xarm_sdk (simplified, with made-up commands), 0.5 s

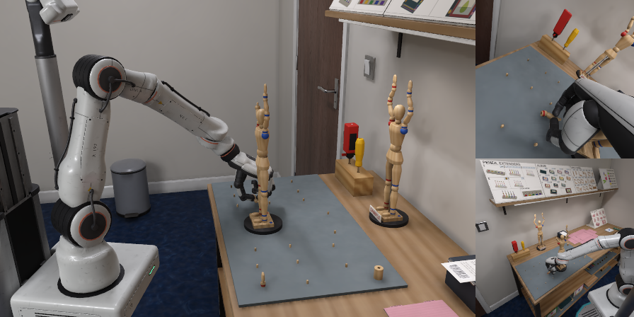R 449 419 31, 1 0 -100, 96 27 1, 0, tips 24 53 155, 26 78 157, 9 62 95, -14 59 85, -30 57 77. Camera 626 -925 697, -16 92 -35, 99 16 -3
arm.set_servo_cartesian([449.4, 418.7, 30.9, 179.4, 0.4, 105.8])
arm.set_gripper_position(0)
arm.move_thumb(24.5, 52.9, 154.5)
arm.move_index(26.3, 78.2, 157.0)
arm.move_middle(9.4, 62.3, 95.3)
arm.move_ring(-14.1, 58.9, 84.8)
arm.move_little(-30.3, 57.2, 76.9)

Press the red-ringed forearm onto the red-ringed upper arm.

arm.set_servo_cartesian([439.3, 408.6, 95.0, 173.6, 12.6, 108.3])
arm.move_thumb(25.2, 55.9, 153.2)
arm.move_index(27.0, 76.0, 155.8)
arm.move_ring(-14.2, 59.1, 84.8)
arm.move_little(-29.7, 57.1, 77.2)
